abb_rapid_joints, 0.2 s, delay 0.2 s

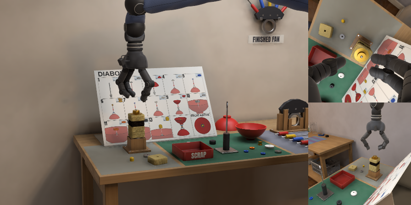R joints 109 6 -118 64 -75 28 151, 945 7 209, -1 0 -100, 100 -8 -1, 50, tips 0 -41 168, 15 31 161, -15 31 161. Torso joints 673. Camera -181 1271 487, 62 -76 -17, -77 -63 -1
MoveAbsJ [108.6,6.4,-117.5,64.0,-75.4,27.5,151.1], vmax, fine, tool0;
g_MoveTo 49.8;
Set_thumb [0.0,-40.8,167.5];
Set_index [15.2,31.5,160.6];
Set_middle [-15.2,31.5,160.6];
Set_torso [673.1];

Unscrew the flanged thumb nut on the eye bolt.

MoveAbsJ [106.3,6.7,-118.0,64.1,-73.6,24.7,157.0], vmax, fine, tool0;
g_MoveTo 32.8;
Set_thumb [0.0,-28.5,158.6];
Set_index [15.2,26.0,160.4];
Set_middle [-15.2,26.0,160.4];
